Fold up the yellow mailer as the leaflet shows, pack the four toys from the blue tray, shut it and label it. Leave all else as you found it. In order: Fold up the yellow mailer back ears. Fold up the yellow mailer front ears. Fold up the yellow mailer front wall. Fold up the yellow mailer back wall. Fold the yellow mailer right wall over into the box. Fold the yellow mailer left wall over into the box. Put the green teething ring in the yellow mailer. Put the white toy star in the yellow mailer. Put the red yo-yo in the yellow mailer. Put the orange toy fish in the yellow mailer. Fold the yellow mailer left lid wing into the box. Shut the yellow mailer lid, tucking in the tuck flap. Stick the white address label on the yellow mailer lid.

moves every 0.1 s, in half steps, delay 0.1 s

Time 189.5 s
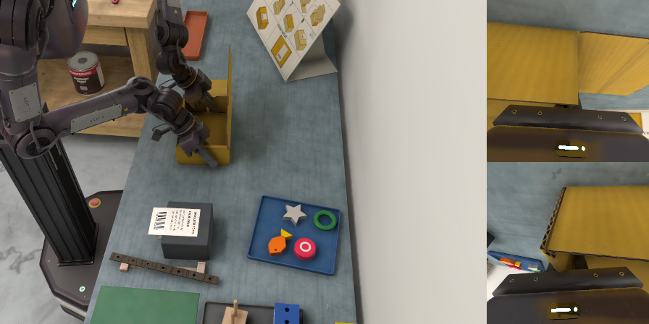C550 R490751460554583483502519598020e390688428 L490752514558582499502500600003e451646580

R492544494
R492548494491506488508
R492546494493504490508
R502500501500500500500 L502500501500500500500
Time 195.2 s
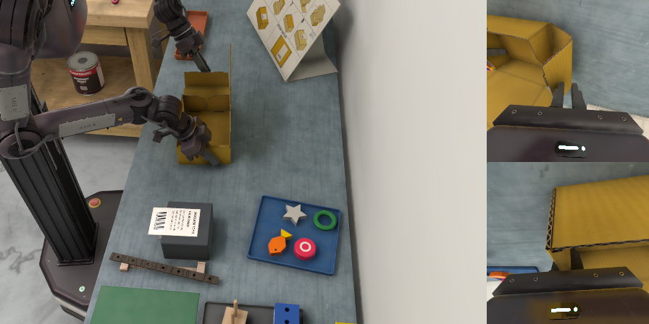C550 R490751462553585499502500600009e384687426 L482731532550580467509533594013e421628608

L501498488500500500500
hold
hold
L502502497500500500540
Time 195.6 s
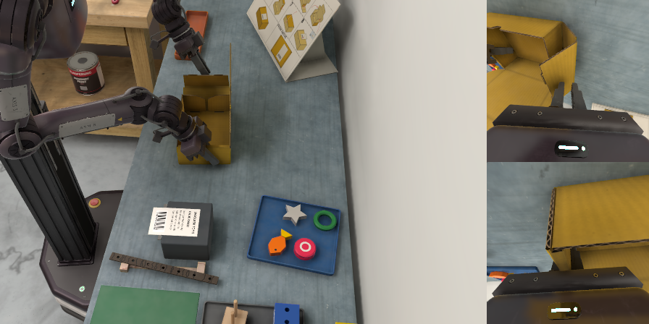C550 R490751462553585499502500600009e384687426 L482729528550580467509533594014e422629607

L502504494499500502540
L503504492499502502540
L505504494497502500540
L503504492498500499533
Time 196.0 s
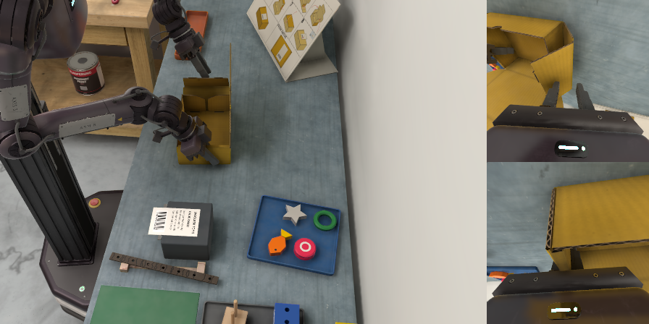C550 R490751462553585499502500600009e384687426 L483730527550580466510534594040e422629607

L503504492500500500500
L504504491499502502500
L506504489497502500500
L508508473494502498500e524506488
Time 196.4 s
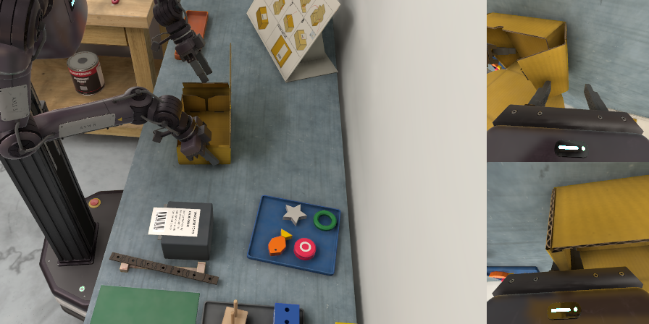C550 R490751462553585499502500600009e384687426 L483730526550579464510535593066e423630607

L512512454491502498500e535516481
L516516447493502500500
L513520447
L517526455505496496500
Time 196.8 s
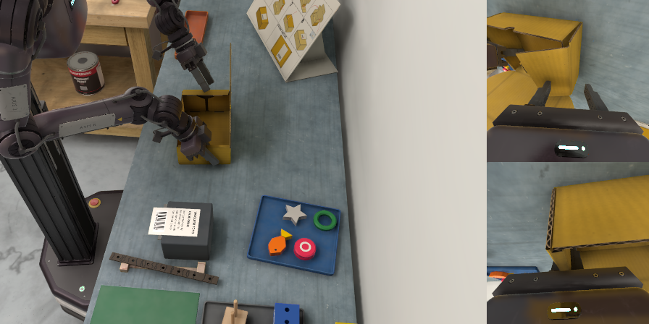C550 R490751462553585499502500600009e384686426 L485733517550577459512541591066e429633603

L518530463512494494500
L510520477511496496500
L504508491
hold
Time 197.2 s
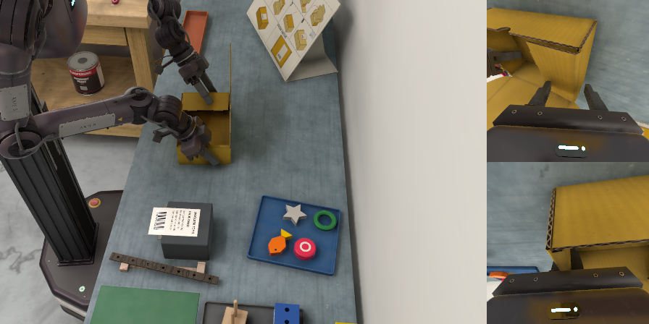C550 R490751462553585499502500600009e384686426 L487737510553577465511535593066e436639597

hold
hold
L503504500507498500478
L504504501513496500500
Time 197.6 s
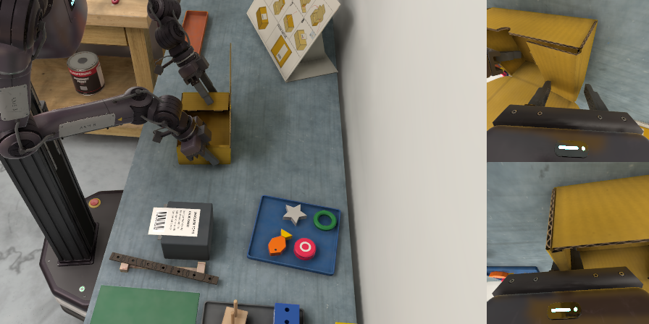C550 R490751462553585499502500600009e384686426 L487738511553577466510534593066e436640597

L504504501513496500500e517500488
L506506502514496501500
L510516500520494500500
L511528498526492502500
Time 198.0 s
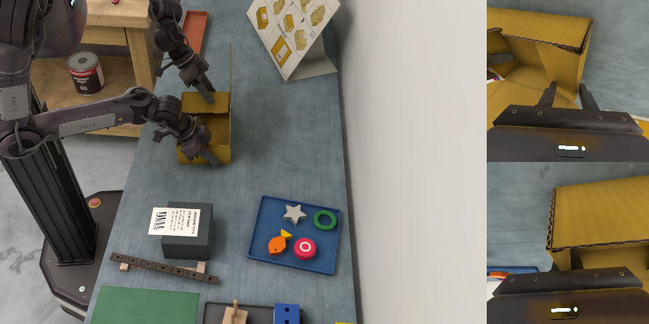C550 R490751462553585499502500600009e384686426 L488738511554580476507524597045e439640595

L511534498528492503500
L513534500527492501500
L511532498520494500500
L511526498514496501500
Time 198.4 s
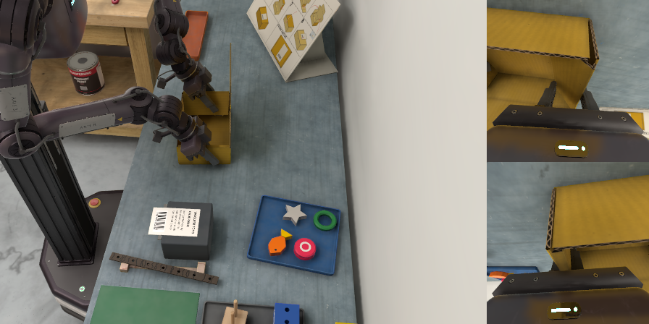C550 R490751462553585499502500600009e384686426 L490745511555584495502505600044e445646586

L507516500
hold
hold
hold
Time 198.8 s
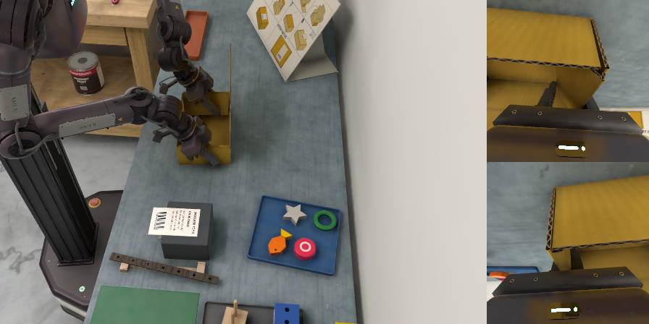C550 R490751462553585499502500600009e384686426 L491748511554584499500501600044e446650582

L502502511502500501460e505492504
L501504521500500500460
L503502520500500500460
L502500511
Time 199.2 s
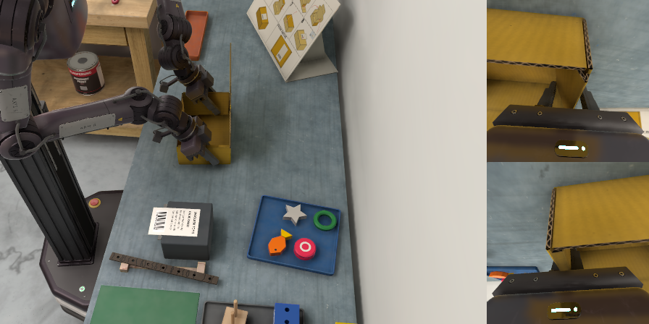C550 R490751462553585499502500600009e384687426 L491748513554584499500501600045e447648583

L502500507
hold
hold
L502500507503498500461
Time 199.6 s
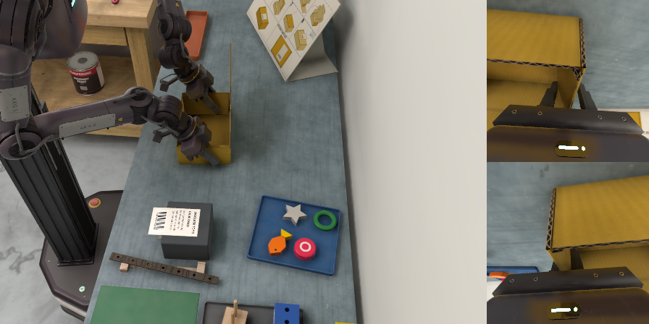C550 R490751462553585499502500600009e384687426 L491748514554584498501501600032e447648584

hold
hold
hold
hold
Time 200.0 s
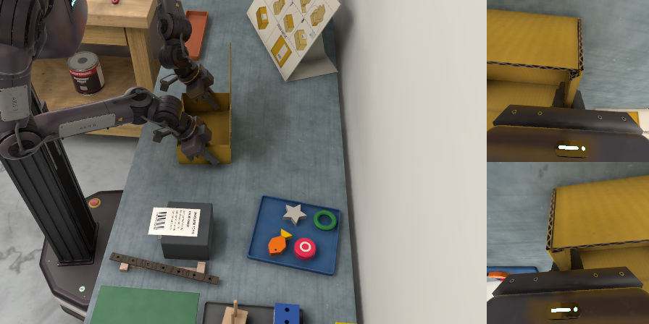C550 R490751462553585500501500600009e384687426 L491749515554584500500500600010e446648584

hold
L504504501511502498508
L506508502524502495500
L508510503530500493500
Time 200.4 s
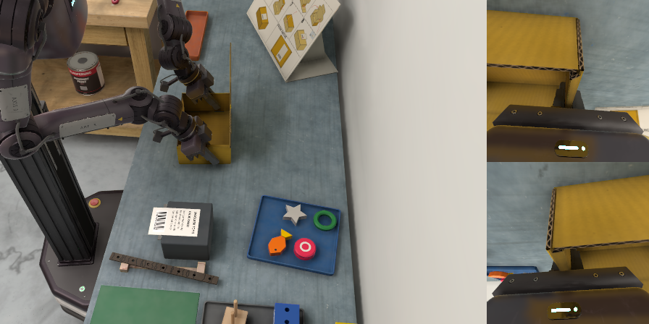C550 R491751462553585499501500600009e384687426 L491749515554584502501497600009e447648584

R498532493 L510514503533498493508
L509524502524498495508
L507534500511500498508
L506540499507500500508
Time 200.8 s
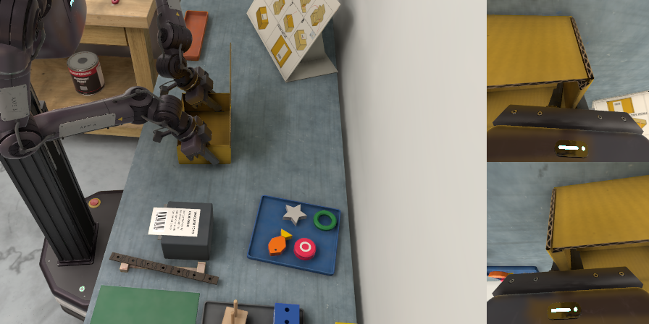C550 R491751462553585499501500600009e385687426 L491749516558580515500482598019e448653578

L504544498504500501508
L505544496501500498508
L507544498501502498508
L507542498
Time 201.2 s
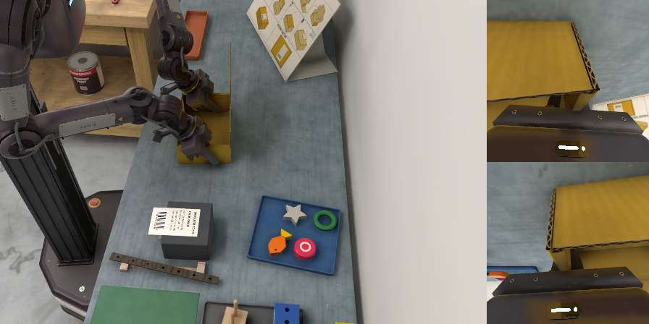C550 R491751462553585499501500600009e385687426 L491752516555582516500481598023e447655577

L510538497503500492508
L510526497e520496477
L510514497e518494483
L510512497e515496484
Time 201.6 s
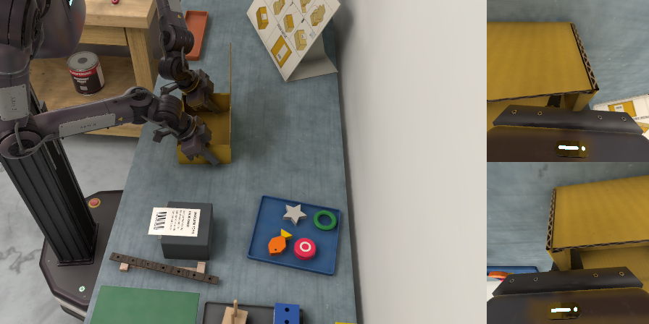C550 R491751462553585499501500600009e385687426 L491752516555582516501481598023e447655577

hold
hold
hold
hold
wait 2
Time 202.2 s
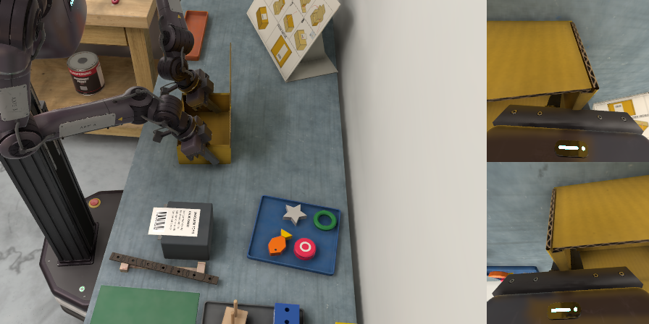C550 R491751462553585499501500600009e385687426 L491751516556582516501480598022e448654577

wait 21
R496520495500502497540 L504510498501500498538
R495510496498500499540 L501504498500500500500
R495508496498500499540 L501502498
R497502498500502497540 L501500498498500496500
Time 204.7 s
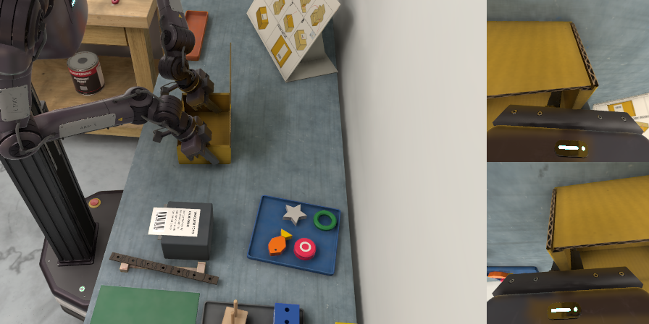C550 R490751462553585499501500600009e384687426 L491751516554583516501481598022e447655578

R498480496498500496540 L501490496490500497500
R498454499499498494530 L500478493480500497500
R493424500 L499470492476500499500
R481412498 L495462494476500499500e492462537
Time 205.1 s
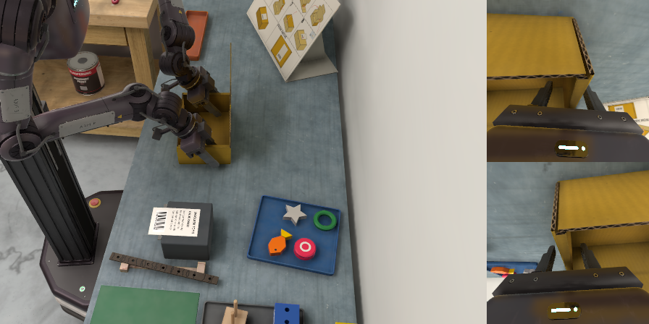C550 R491746462554584499501501600049e383686425 L492749516555583509500489599060e447651581

R480428500 L490438497484500501500e487466538
R483456499 L484418498e479478534
R490480500 L484430498500500500500e482488524
L486456499
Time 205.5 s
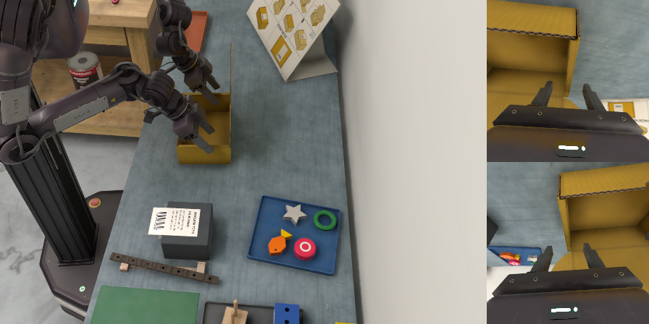C550 R487731462555584499501500600060e383686422 L490736515554584499500500600060e443645589

L491480498
hold
hold
hold
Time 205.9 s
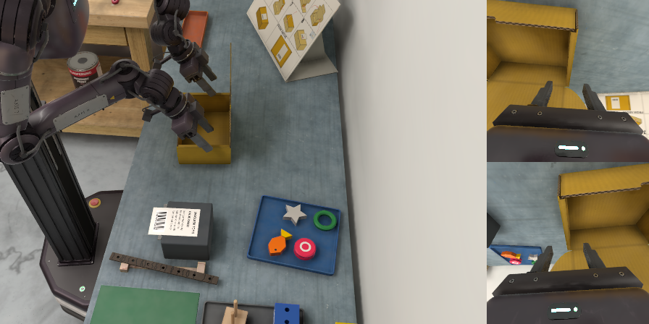C550 R487731462555584499501501600060e383686422 L488730515554584500500500600060e441644591

hold
hold
R497500498
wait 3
R509490462500502500513 L494490521500508490500
R524480425 L490480543499514482500
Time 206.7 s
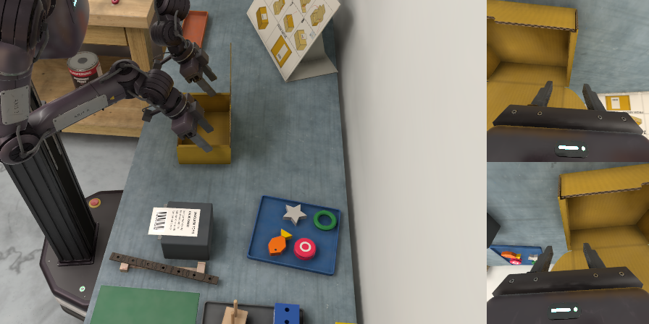C550 R487731461555584499501500600060e383686422 L488730515555584499501500600060e441644591

R531476410500502500500 L489476554497518480500
R532476406500504500500 L489474557497522480500e436452554
R543478407500504500500 L492472560498526483500e408472555
R554482413500504503500 L491474558498528486500e397474550
